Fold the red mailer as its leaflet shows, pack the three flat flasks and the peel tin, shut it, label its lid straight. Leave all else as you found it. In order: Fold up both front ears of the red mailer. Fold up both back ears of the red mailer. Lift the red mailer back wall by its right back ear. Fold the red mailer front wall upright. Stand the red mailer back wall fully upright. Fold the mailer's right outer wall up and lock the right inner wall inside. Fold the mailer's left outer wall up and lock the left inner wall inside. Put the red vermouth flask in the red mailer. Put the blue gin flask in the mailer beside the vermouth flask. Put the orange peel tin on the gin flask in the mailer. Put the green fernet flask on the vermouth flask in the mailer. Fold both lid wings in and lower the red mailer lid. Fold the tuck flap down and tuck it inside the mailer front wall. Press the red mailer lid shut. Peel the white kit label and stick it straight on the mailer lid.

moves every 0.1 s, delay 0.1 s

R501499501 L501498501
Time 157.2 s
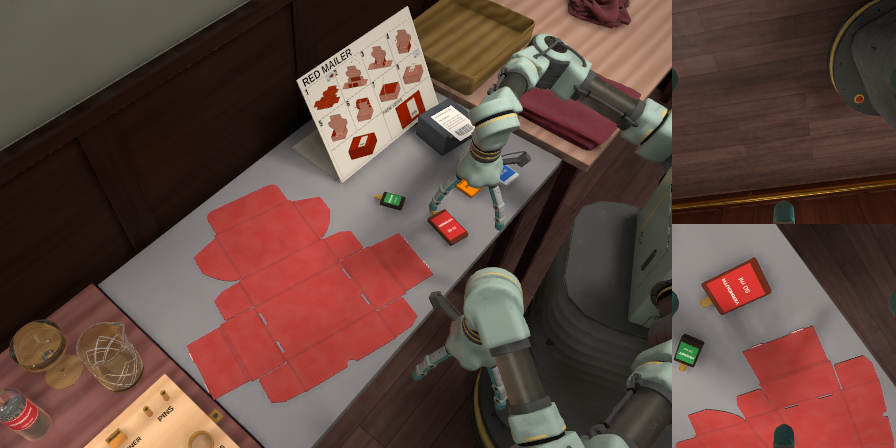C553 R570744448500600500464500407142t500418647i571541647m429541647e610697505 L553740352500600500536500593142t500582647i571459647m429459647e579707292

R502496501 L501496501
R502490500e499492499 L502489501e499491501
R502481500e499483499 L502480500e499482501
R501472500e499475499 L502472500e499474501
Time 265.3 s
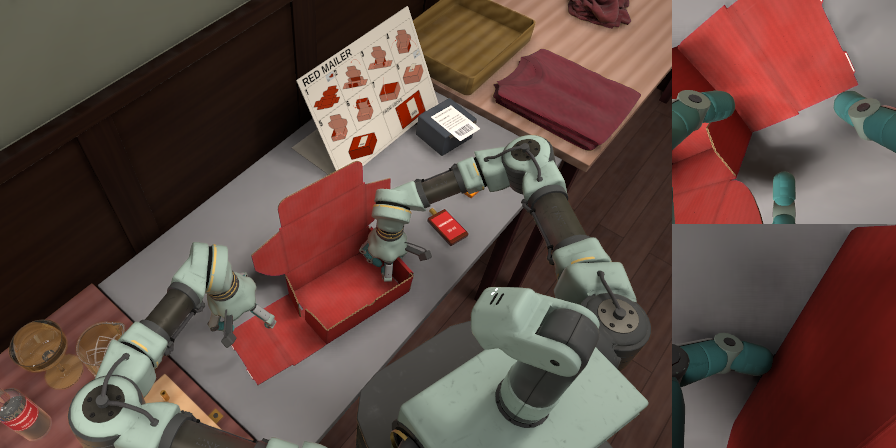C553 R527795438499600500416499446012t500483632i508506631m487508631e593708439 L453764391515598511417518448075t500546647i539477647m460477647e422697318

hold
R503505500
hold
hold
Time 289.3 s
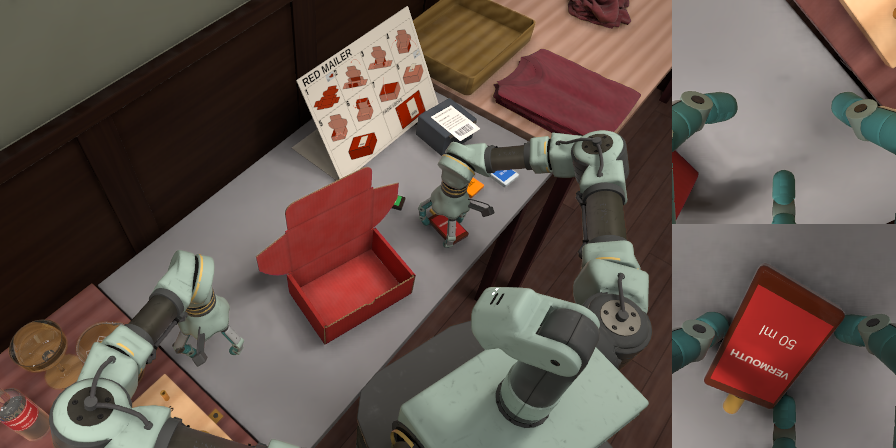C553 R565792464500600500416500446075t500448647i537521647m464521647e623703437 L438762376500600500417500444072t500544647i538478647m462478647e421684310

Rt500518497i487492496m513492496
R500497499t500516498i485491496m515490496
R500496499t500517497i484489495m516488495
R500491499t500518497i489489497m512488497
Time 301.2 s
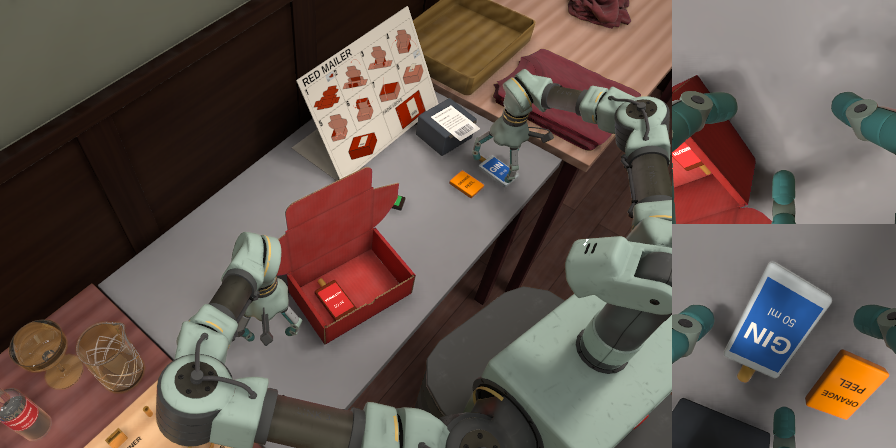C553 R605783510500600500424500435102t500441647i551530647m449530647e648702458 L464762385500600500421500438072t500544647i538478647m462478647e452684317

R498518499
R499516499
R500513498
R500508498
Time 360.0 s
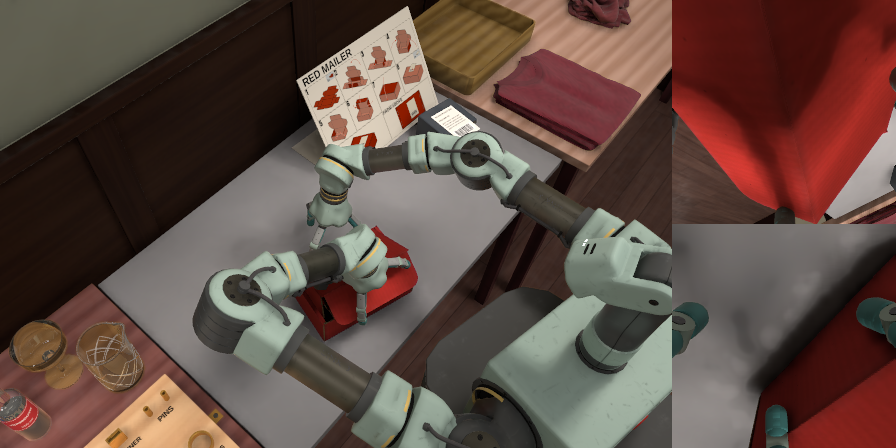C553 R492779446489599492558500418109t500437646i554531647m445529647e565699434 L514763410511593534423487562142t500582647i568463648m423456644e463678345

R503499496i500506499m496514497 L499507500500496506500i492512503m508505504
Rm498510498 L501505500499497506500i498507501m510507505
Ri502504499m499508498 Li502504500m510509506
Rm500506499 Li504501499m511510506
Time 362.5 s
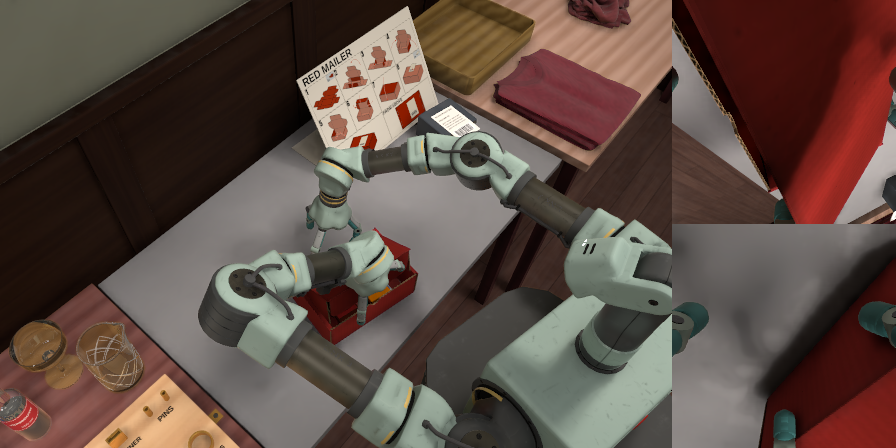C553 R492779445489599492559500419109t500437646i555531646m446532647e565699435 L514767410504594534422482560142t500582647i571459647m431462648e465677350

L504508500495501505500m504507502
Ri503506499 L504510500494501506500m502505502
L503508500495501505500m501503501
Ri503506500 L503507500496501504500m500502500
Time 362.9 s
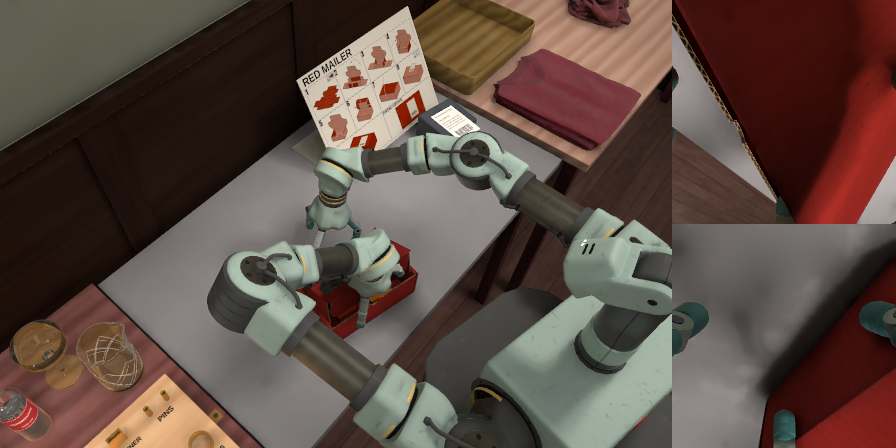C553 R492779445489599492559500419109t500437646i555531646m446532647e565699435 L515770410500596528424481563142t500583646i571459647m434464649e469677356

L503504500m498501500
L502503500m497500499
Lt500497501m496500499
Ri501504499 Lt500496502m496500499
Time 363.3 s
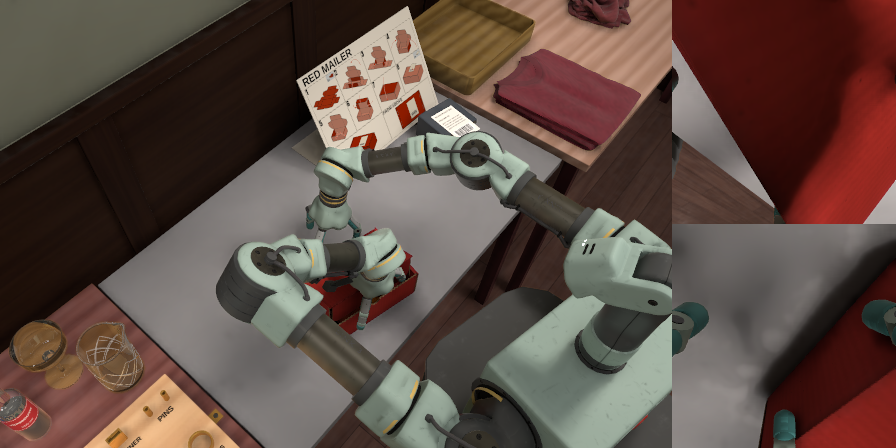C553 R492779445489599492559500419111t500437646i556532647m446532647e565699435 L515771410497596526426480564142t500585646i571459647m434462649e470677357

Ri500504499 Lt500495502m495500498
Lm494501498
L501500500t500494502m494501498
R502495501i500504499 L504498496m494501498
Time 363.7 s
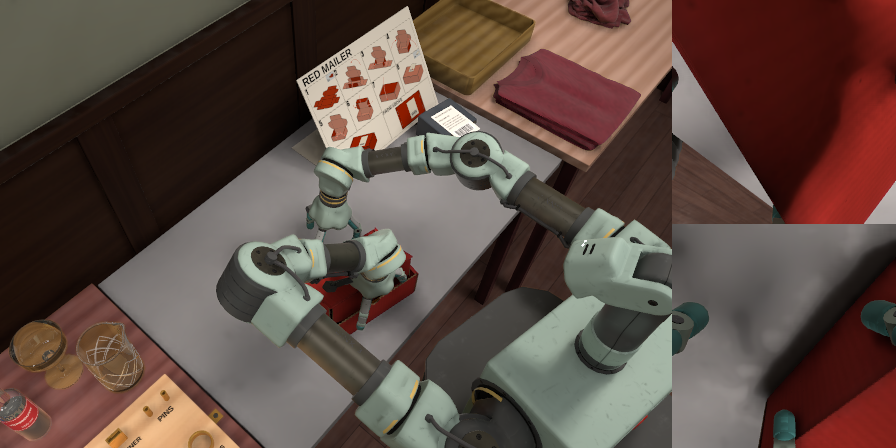C553 R492779445489599492559500419110t500437646i555532647m446532647e565699435 L515771410497596526426480564142t500584646i571459647m431459647e470677357

R502491504 L508495491498499499500t500494502
R505483511500501501500 L513488485495501499500m495502498
R509477518499501501500i500499500 L515481481491505499500t500493503
R519471524498503502500i499497501 L516475480485510498500t500494502m500499500
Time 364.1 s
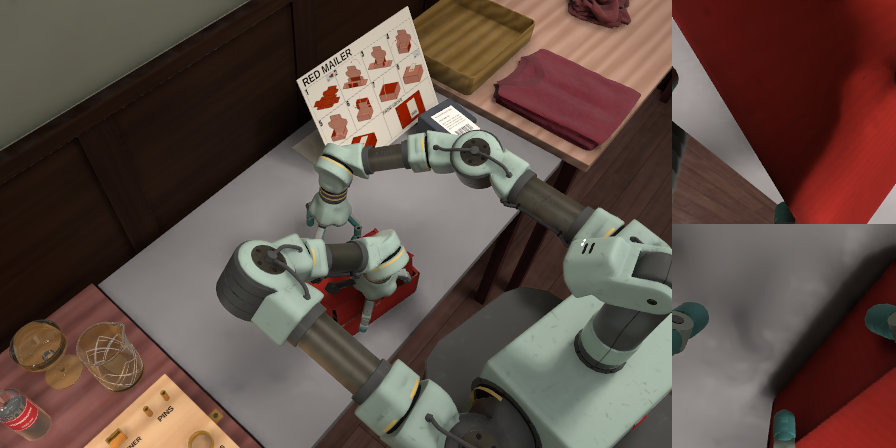C553 R493775447488599492558500419111t500437646i555535646m446532647e567697436 L517769406497597523427483566142t500582646i571459647m427461646e471674357

R528469528497505503500i499496501 L514472483481514497500m502498501
R537467530496507503500e538476526 L513478485481514496500
R543468531495508504500 L513489487484512496500t500503499m502500501
R546470528495510503500 L510505488490507497500t500505499
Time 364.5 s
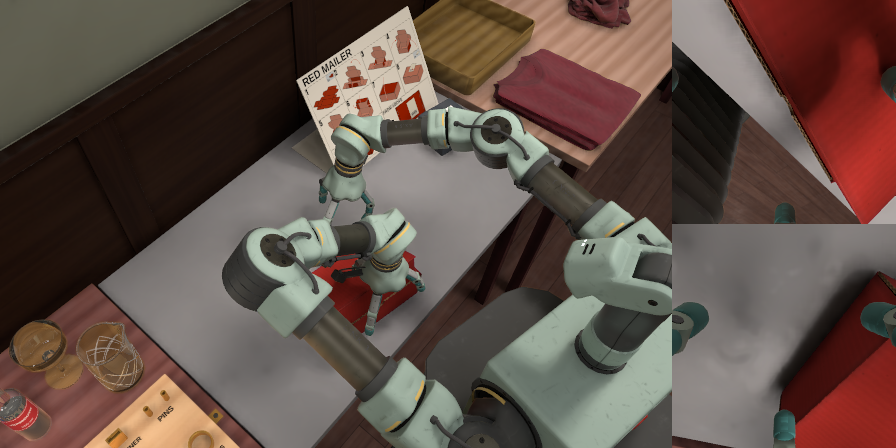C553 R505763459484598488552498414109t500437646i555532647m446532647e580688445 L523760398503600499439503580142t500579648i571459647m428459646e475667358

R547474522495513501500 L508518489495503499500t500504499m501500500
R547480508496517498500 L506522492e501515510
R548487496498521495500 L504521494e501514509
R549494484499525493500 L502517496t500498501e501512507
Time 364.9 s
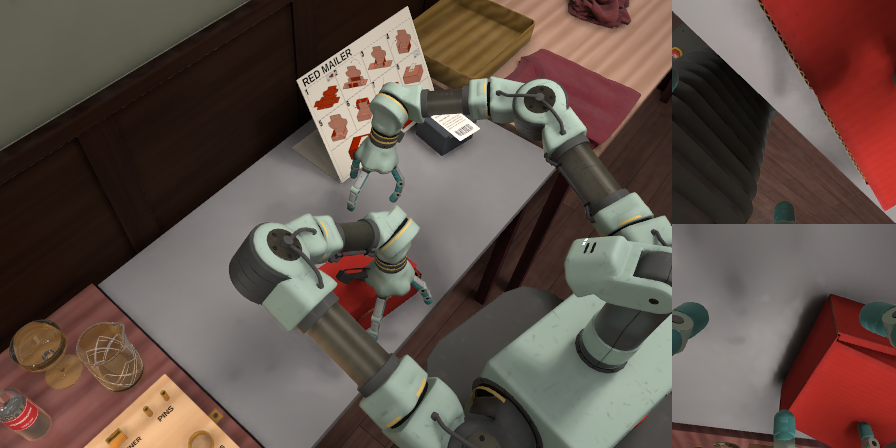C553 R520755464481597486536494407109t500437646i555531647m446532647e599680452 L525766396504600495441506581142t500584646i571459647m429459647e476671361

R550497477499528491500 L502515497t500497501
R550500473500530491500 L501511498
R550500473500531491500 L501506498t500496501
R550501472501531491500 L501495498
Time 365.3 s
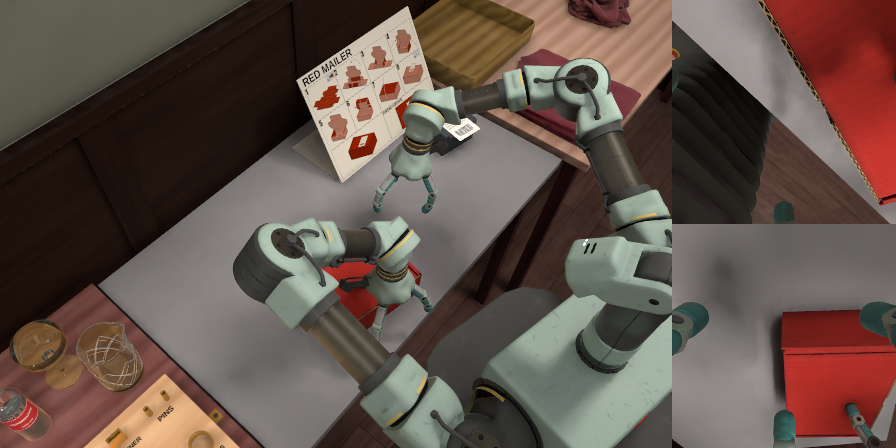C553 R539755456487599492500492400109t500437646i555531647m446532647e614671453 L525771395504600495441506581142t500584646i571459647m429459646e476674363

R550500473501531491500e529491501 L501484498t500495502
R548500474502529492500 L498474502
R545500475502528493500e526499502 L494470506500498500500t500501500
R536500479502522494500e520502502 L488472512501495501500
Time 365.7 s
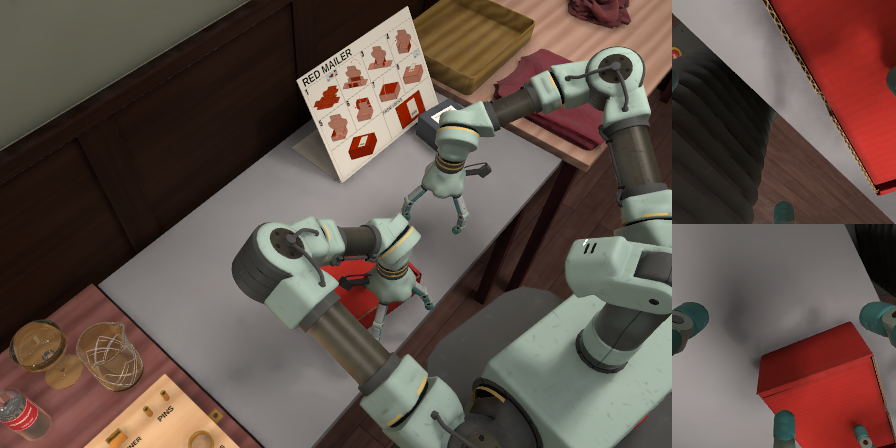C553 R557755447495600497462496408109t500437646i555531647m446532647e625667453 L525765395504600495441507581142t500580647i571459647m429459646e476669360

R526500485502517496500e515506503 L483476517501493501500
R514499492501510497500e507503502 L480479521501492501500
R507499496 L478480522501492501500
R501499498 L478480522502492502500
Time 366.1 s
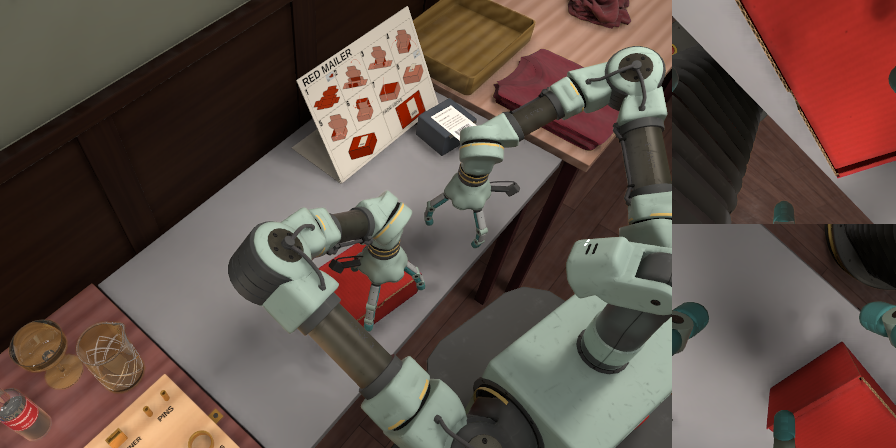C553 R566756442500600500444500417109t500437646i555531647m446532647e630668454 L519757402503600496435505575142t500582647i571459647m429459646e476665357

L478480522502492502500
L478480522502492502500
L479481522502492502500
L482484518502493502500
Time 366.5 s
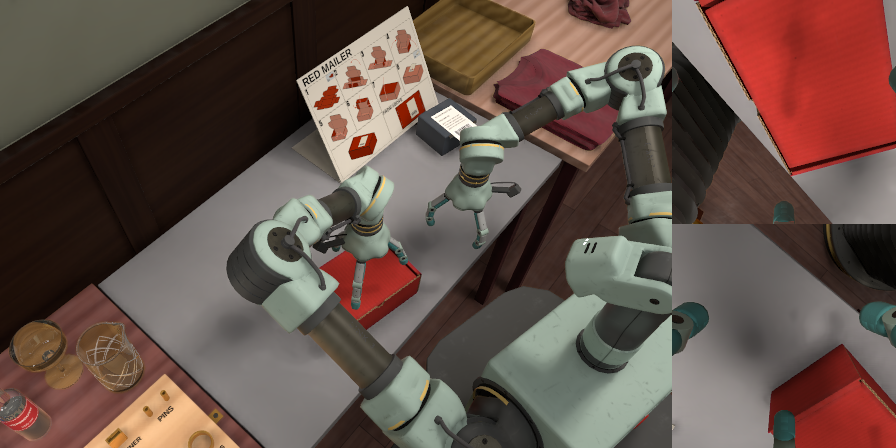C553 R566756442500600500444500417109t500437646i555531647m446532647e629668454 L511750411501600498427502568142t500582647i571459647m429459646e476663356

L486487514501494501500
L492492508
hold
L499498499
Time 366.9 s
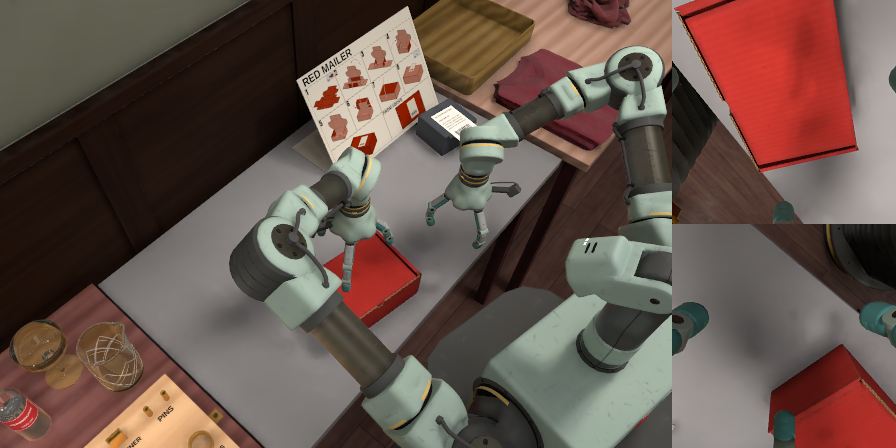C553 R566756442500600500444500417109t500437646i555531647m446532647e629668454 L506746417500600499423501563142t500582647i571459647m429459646e477662357

hold
hold
hold
hold
hold
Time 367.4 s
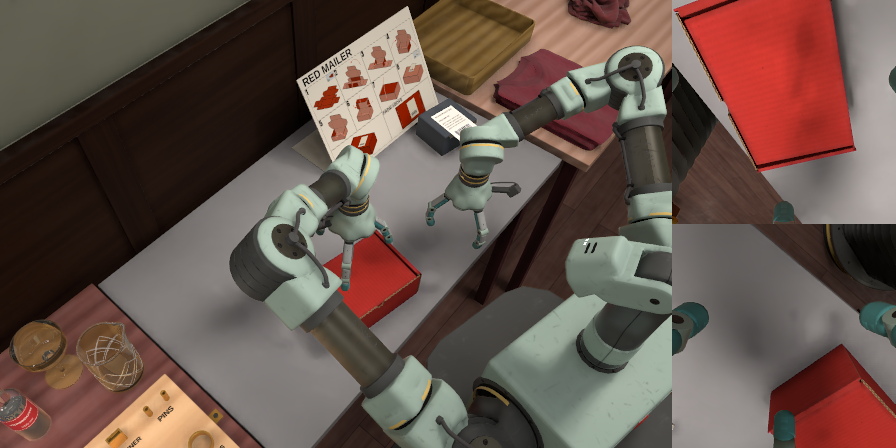C553 R566756442500600500444500417109t500437646i555531647m446532647e629668454 L506745417500600499423501563142t500582647i571459647m429459646e477662357

R499499498
hold
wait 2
R500499499 L495500493
L488500486501500501500
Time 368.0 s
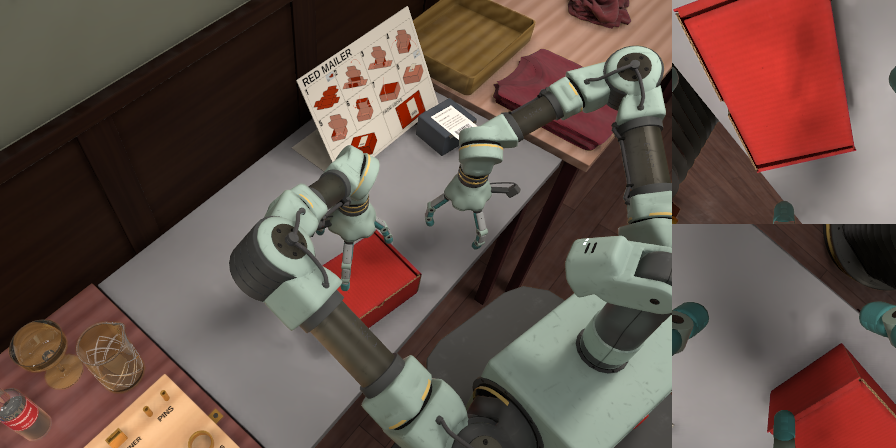C553 R566756442500600500444500417109t500437646i555531647m446532647e629668454 L506746417500600499423501563142t500582647i571459647m429459646e477662356

L478500475
L470500466
L462501458
L458502454
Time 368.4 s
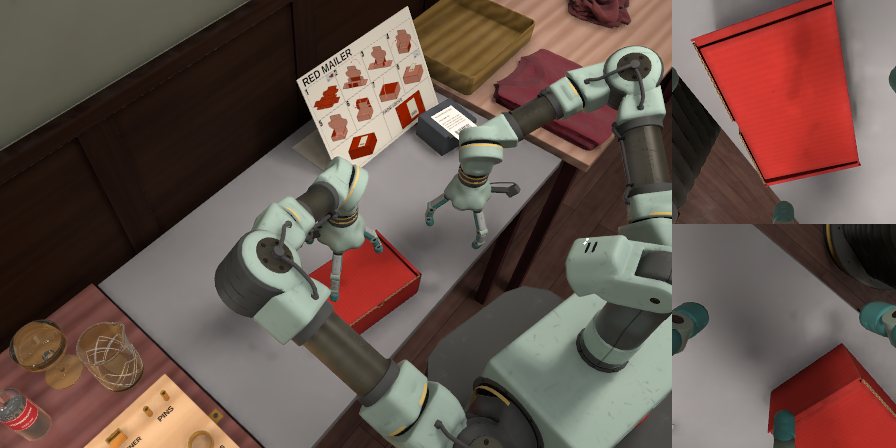C553 R566756442500600500444500417109t500437646i555531647m446532647e629668454 L497746408499600500423499563142t500582647i571459647m429459646e469662344

L457502453
L457502453e476511447
L457502453e477518445
L458502453e479524445
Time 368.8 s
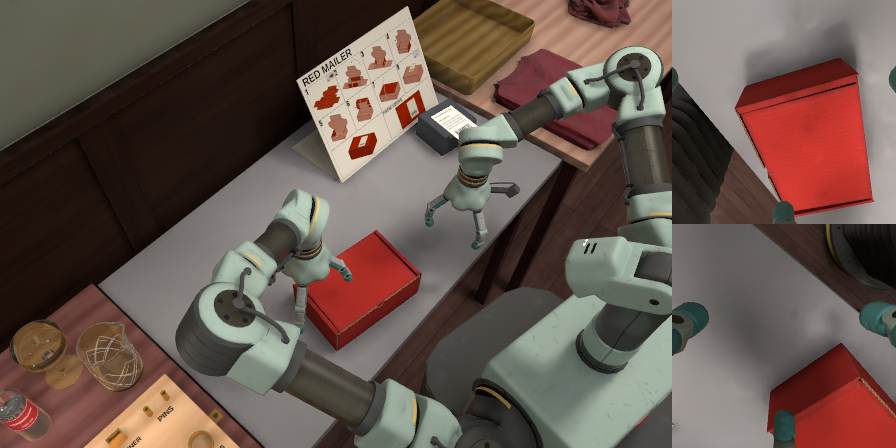C553 R566756442500600500444500417109t500437646i555531647m446532647e629668454 L480747391500600501423499563142t500582647i571459647m429459646e459665324

L460501456e483526449
L464501460e488522454
L472501469
L481500478
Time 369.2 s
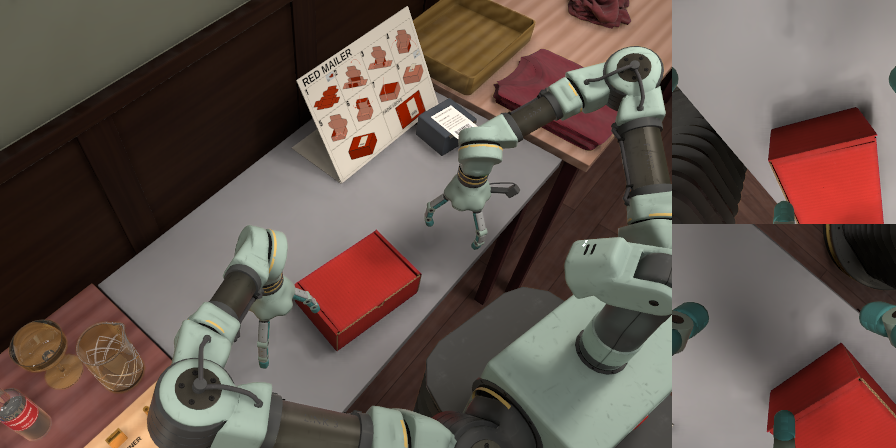C553 R565756441500600500444500417109t500437646i555531647m446532647e629668454 L465748375500600501423500563142t500582647i571459647m429459646e454673305

L490499488e498507490
hold
hold
hold
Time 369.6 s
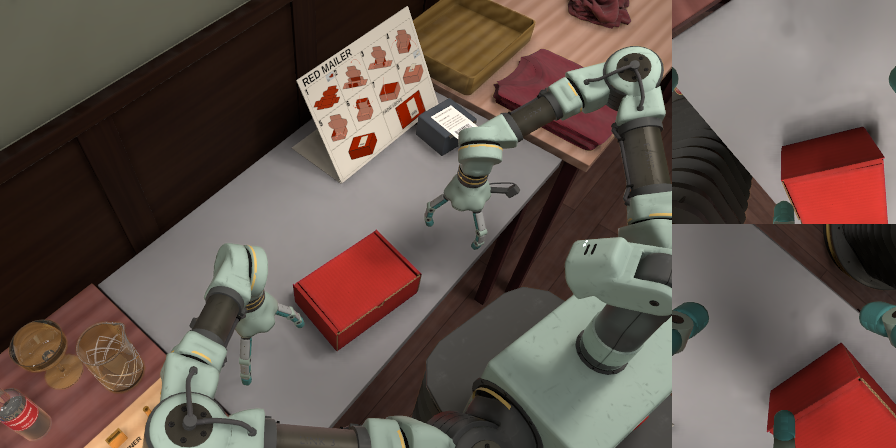C553 R566756442500600500444500417109t500437646i555531647m446532647e629668454 L461749371500600500423500563142t500582647i571459647m429459646e454675302

hold
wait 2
L503498500
hold
hold
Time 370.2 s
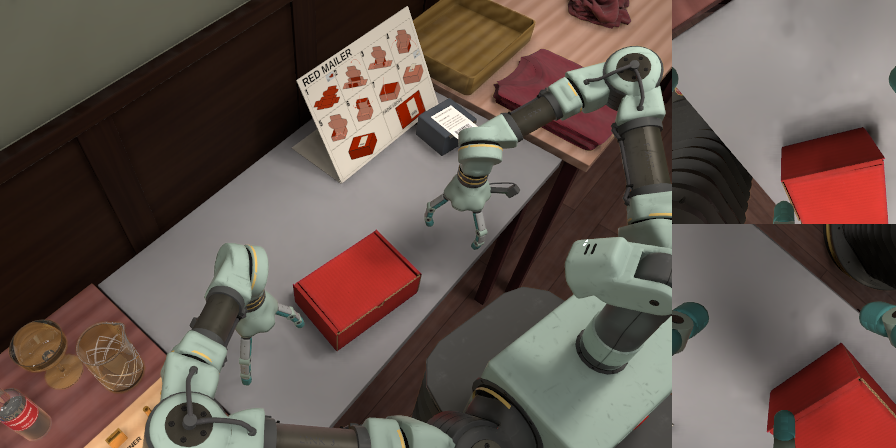C553 R566756442500600500444500417109t500437646i555531647m446532647e629668454 L461749371500600500423500563142t500582647i571459647m429459646e454675302

hold
B500499500
B501493500
B503482500
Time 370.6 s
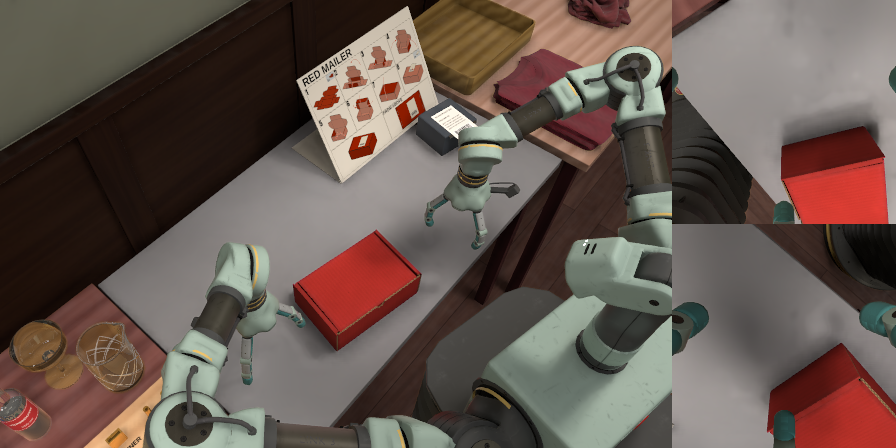C553 R566756442501600500444500417109t500437646i555531647m446532647e630668454 L462749371500600501423500563142t500582647i571459647m429459646e454675303

B506469500
R505501504500500501500 L505497504 B508457500
B510447500
B511440500
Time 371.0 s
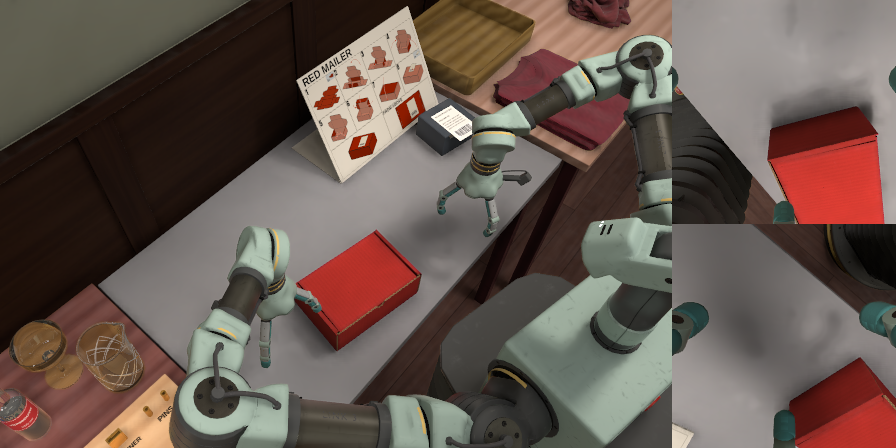C553 R578756455500600500444500417109t500437646i555531647m446532647e642669467 L474748384500600500423500563142t500582647i571459647m429459646e466675316

B512437500
B512437500
B512439499
B511444499
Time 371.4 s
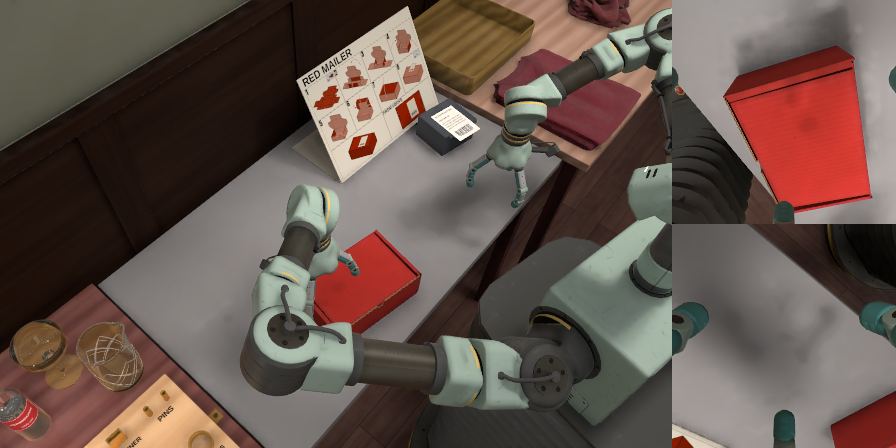C553 R596756474500600500444500417109t500437646i555531647m446532647e660668486 L492748404500600500423500563142t500582647i571459647m429459646e484675335

B509452500
R500498498 B507462500
B505474500
B502487500
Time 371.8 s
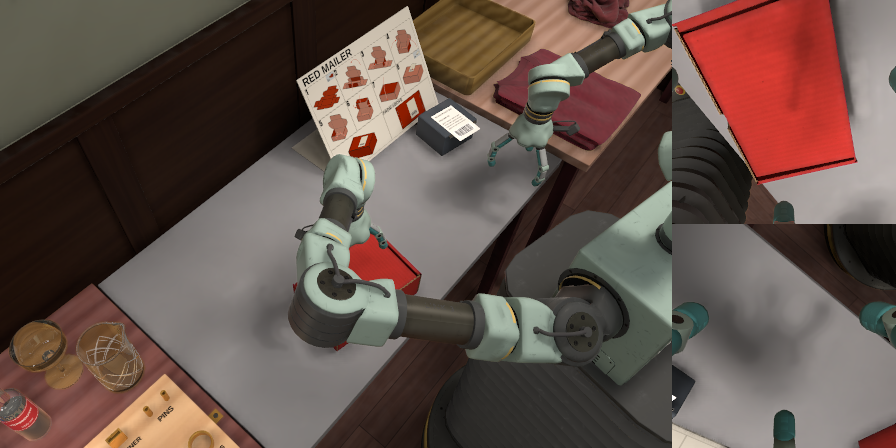C553 R609756488499600500444499417109t500437646i555531647m446532647e671668499 L505748417499600500423499564142t500582647i571459647m429459646e496675347

hold
hold
hold
hold
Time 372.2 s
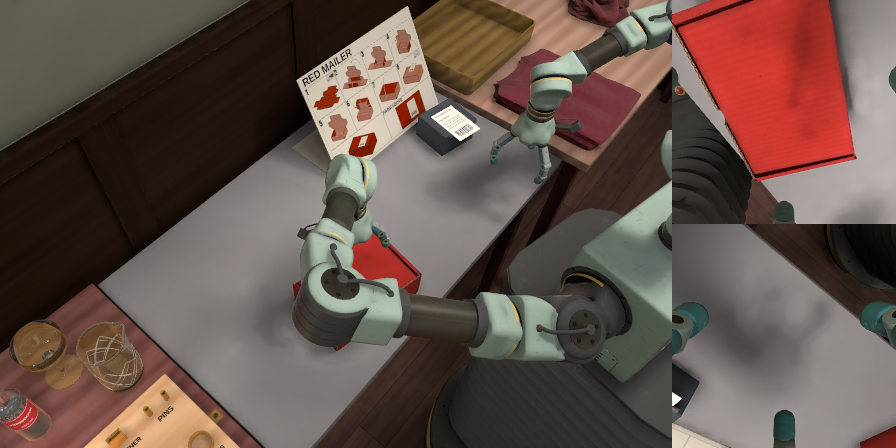C553 R608756486500600500444500417109t500437646i555531647m446532647e672668499 L504749416500600501423500563142t500582647i571459647m429459646e497675347

hold
hold
hold
hold
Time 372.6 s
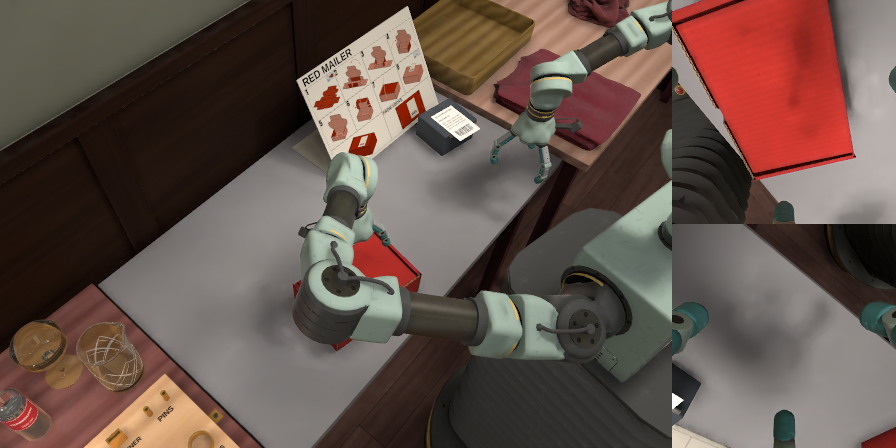C553 R609756488500600500444500417109t500437646i555531647m446532647e672668499 L505748417500600500423500563142t500582647i571459647m429459646e497675348

R499498508499504503500t500501500i499499500m501499500
R497497520498508506500t500510500i492495500m508495500
R495497536496514510500t500511500i490494500m510494500
R493497546494517512500t500510500i490494500m510494500
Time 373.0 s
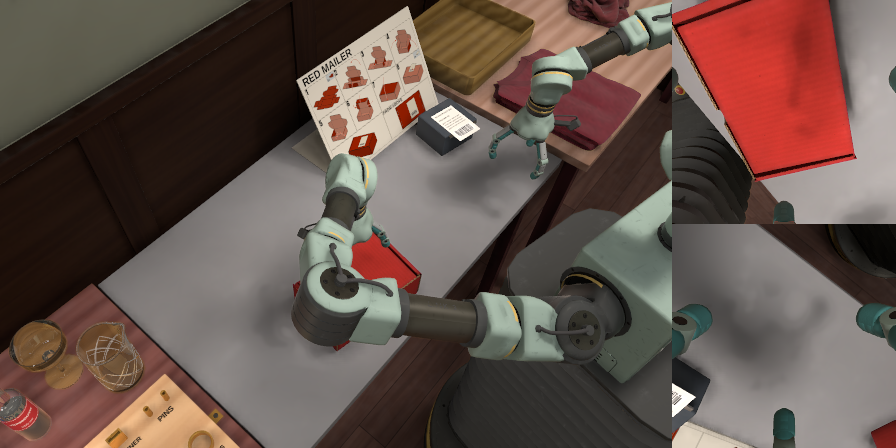C553 R607755494493600498437494423095t500445647i549528647m452528647e677671500 L504748417500600500423500563142t500582647i571459647m429459646e497675348

R492496553492520514500t500506500i490494500m510494500
R492496555492521514500t500504500i490494500m510494500
R491495555491521515500t500504500i490494500m510494500
R491496555490521514500t500507500i495498500m504497500
